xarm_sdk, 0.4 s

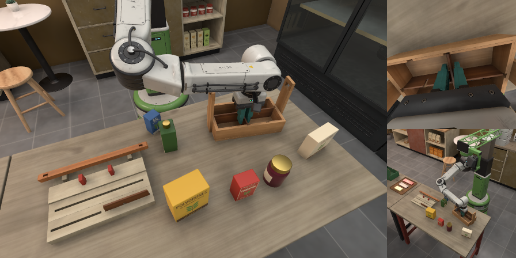R 649 259 45, 0 0 -100, -6 -100 0, 17. Base. Camera 1107 -31 571, -64 15 -75, 23 97 -1
arm.set_servo_cartesian([648.6, 258.5, 44.7, -179.9, 0.1, -3.6])
arm.set_gripper_position(151)
base.move(0.0, 0.0, 0.0)

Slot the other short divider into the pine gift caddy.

arm.set_servo_cartesian([648.1, 258.3, 58.4, -179.9, 0.1, -3.4])
